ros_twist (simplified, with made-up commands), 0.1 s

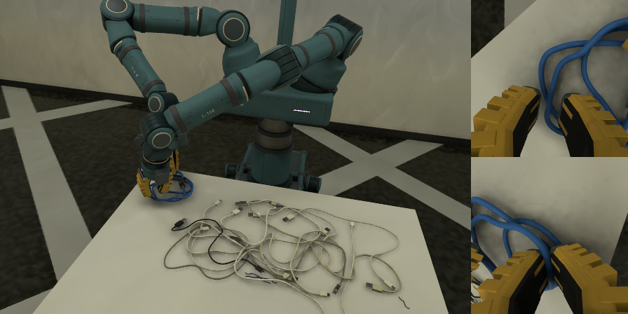R 467 -256 29, 40 22 -89, -89 -12 -43, 3. L 573 -259 39, -10 -18 -98, -68 73 -7, 19. Camera 1243 102 611, -83 -18 -53, -23 97 3

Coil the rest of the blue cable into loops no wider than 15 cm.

right_twist: {linear: {x: 0.000, y: 0.000, z: 0.000}, angular: {x: 0.00, y: 0.00, z: 0.00}}
right_gripper: {position: 0.003}
left_twist: {linear: {x: 0.026, y: 0.076, z: 0.114}, angular: {x: -0.06, y: 0.05, z: 0.41}}
left_gripper: {position: 0.017}
